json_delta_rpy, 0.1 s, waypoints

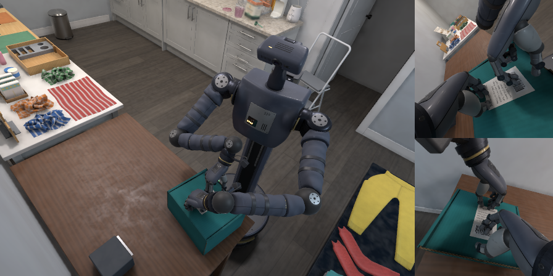R 438 9 154, 9 33 -94, 88 -46 -8, 28, tips 15 24 125, 24 70 125, 6 64 124, -10 41 66, -21 39 60. L 541 -17 154, 0 0 -100, 21 98 0, 12, tips 16 -34 124, 21 -60 125, 4 -61 125, -13 -62 122, -27 -64 109. Base. Camera 993 201 1057, -63 -32 -71, -55 83 11

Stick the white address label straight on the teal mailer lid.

{"right": {"position": {"x": -7.5, "y": 3.2, "z": -6.1}, "rotation": {"roll": 0.1, "pitch": 0.7, "yaw": 0.1}, "thumb": {"thumb_x": 0.0, "thumb_y": -0.8, "thumb_z": 0.0}, "index": {"index_x": 0.0, "index_y": -0.4, "index_z": 0.5}, "middle": {"middle_x": 0.0, "middle_y": 3.0, "middle_z": 2.0}, "ring": {"ring_x": 0.0, "ring_y": 0.0, "ring_z": -0.1}, "little": {"little_x": 0.3, "little_y": 0.0, "little_z": 0.2}}, "left": {"position": {"x": -0.2, "y": 1.5, "z": -3.6}, "rotation": {"roll": -0.2, "pitch": 0.3, "yaw": 0.1}, "grip": 0.15, "thumb": {"thumb_x": -1.0, "thumb_y": 1.1, "thumb_z": 0.9}, "index": {"index_x": -0.2, "index_y": -1.1, "index_z": 0.1}, "middle": {"middle_x": 0.0, "middle_y": 0.6, "middle_z": 0.2}, "little": {"little_x": -0.1, "little_y": 0.1, "little_z": 0.0}}}
